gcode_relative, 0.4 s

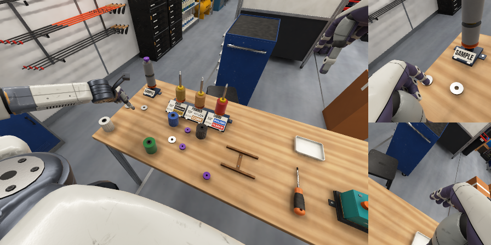R 610 -134 455, 0 0 -100, 100 0 0, 96, tips 15 -12 123, 21 106 124, 4 106 125, -13 107 122, -28 104 102. L 492 511 142, 32 -21 -92, -54 -84 0, 49, tips 15 -3 125, 15 -90 126, 7 -44 74, -10 -40 66, -22 -39 59. Base. Head 25 51. Camera 119 33 645, 57 27 -78, 43 -90 0

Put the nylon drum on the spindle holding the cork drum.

T2 G91 G1 X-74.3 Y60.7 Z-13.4 A-0.4 B-0.7 C1.2 S49.0
